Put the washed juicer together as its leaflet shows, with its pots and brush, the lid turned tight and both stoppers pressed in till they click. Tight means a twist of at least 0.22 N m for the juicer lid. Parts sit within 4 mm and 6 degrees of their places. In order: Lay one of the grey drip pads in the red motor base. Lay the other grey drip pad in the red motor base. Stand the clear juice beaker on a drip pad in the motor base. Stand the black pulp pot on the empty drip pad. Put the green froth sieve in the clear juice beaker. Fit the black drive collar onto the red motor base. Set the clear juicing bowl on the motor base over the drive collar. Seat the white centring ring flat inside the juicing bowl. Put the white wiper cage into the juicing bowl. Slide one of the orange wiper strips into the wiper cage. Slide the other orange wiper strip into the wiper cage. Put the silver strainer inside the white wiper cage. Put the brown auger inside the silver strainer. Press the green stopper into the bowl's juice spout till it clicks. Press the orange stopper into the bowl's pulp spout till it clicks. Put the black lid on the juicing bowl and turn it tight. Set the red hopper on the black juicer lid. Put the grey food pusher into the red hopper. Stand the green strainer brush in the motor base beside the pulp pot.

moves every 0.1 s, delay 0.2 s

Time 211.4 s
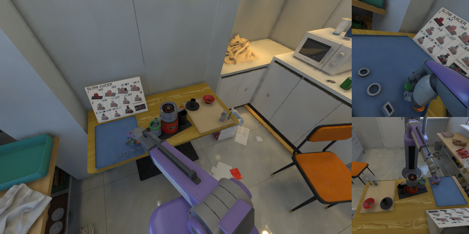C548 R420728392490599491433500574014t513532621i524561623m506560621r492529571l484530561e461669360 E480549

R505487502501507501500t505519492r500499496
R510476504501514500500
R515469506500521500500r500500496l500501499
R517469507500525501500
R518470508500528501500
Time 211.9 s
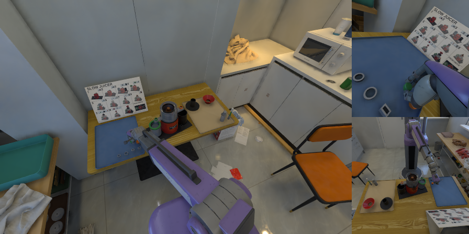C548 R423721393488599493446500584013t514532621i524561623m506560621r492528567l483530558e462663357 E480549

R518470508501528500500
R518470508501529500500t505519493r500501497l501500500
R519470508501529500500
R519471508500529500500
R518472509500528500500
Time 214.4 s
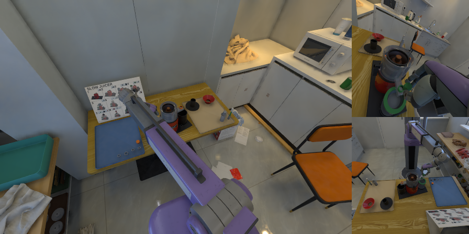C548 R465676414505598517598498479013t515532621i524561623m506560621r492529564l483531556e449626387 E480549

R504514501
R502509500
R501504500
R501501499
hold
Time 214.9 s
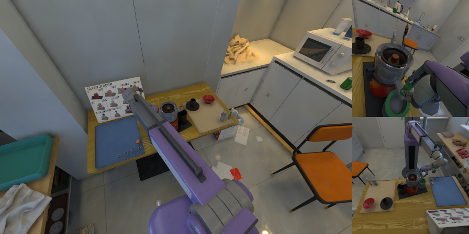C548 R467681415507598517595498469013t514532621i524561623m505560621r492529564l483531556e450630391 E480549

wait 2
R500502499500500499500
R499506499
R500509499
R501509499
R502506499
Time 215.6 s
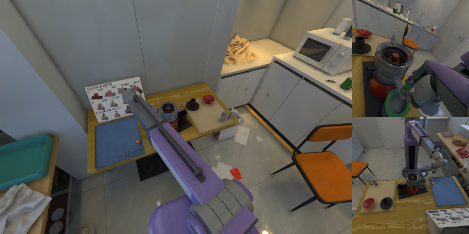C548 R466683415508598517595497469013t514532621i524561623m505560621r492529564l483531556e449633391 E480549

hold
Rt504518493i497486496m500494497
R501499500
hold
R502500500t505524490i498483495m500492497
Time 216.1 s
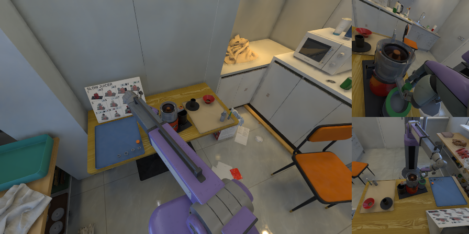C548 R466685415508598517595497469013t514532621i523561623m506560621r492529564l483531556e449634391 E480549

R503501501t505526489i498482494m500491496
R504503502
R505504502t505524490i496484495m500492497
R505506502t505522491i496485495m500494497
R505508503t505520493i496486496m500495498
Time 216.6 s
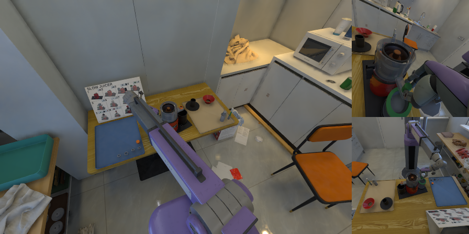C548 R467685415508598517595497469012t514532621i525560622m506559621r492529564l483531556e450635392 E480549

R505509503t505520493i498488496m500496498
R505510503t506523491i498488496
Rt505527489i498486496m500494498
R504509503t505528488
Rt505531486i497485495m500493497
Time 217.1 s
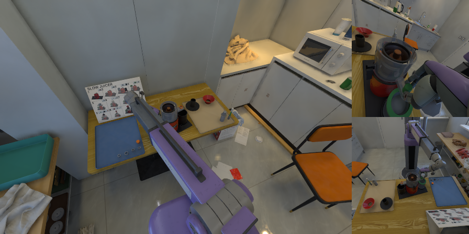C548 R468686416507598517595498470013t513529621i524558622m506557619r492529564l483531556e451636393 E480549

hold
Rt506530488m500494498
R503508503t506529489i497488496m500495499
R501504501t505528489i497489496
R499500500t505526490i497490496m499497499
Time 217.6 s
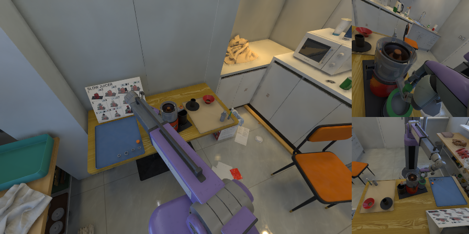C548 R468686416507598517595498469013t513529621i524556622m506556619r492529564l483531556e451636393 E480549

R497497499t505522492i498491497m500498499
R496495498t504520494i498492498
R497493498t504517495m500497499
R499491498t503515496
R501493499
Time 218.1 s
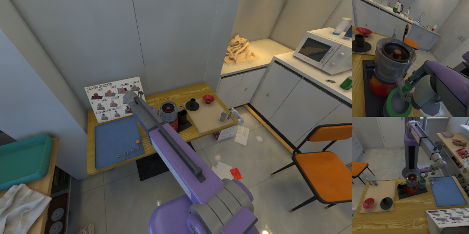C548 R466685415508598517595498469014t513531621i524559622m506559620r492529564l483531556e449634391 E480549

R501495498t503517494i498487496m500494498
Rt503519493i498486496m500493497
Rt503520492i497485495
Rt502521492i496484495m500492496
Rt502520492
Rt502522491i497482494m499491496
